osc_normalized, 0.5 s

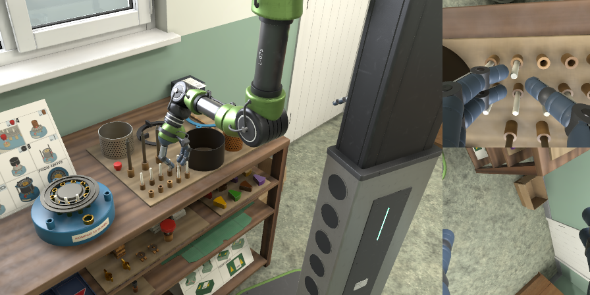R 212 -216 226, 55 3 -84, 84 5 55, 126, tips 0 -75 146, 12 74 147, -12 74 147. L 386 338 94, -4 -9 -100, -18 98 -8, 17, tips 0 18 146, 12 -16 147, -12 -17 147. Base. Camera -645 700 909, 73 -38 -57, -43 -90 3

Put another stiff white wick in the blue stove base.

[0.000, 0.000, 0.000, 0.000, 0.000, 0.000, -1.00, 0.000, 0.000, 0.000, 0.000, 0.000, 0.000, 0.000, 0.000, 0.000, 0.007, -0.001, -0.035, 0.006, 0.008, -0.010, 0.73, 0.000, 0.000, 0.000, 0.000, 0.000, 0.000, 0.000, 0.000, 0.000, 0.000, 0.000, 0.000]
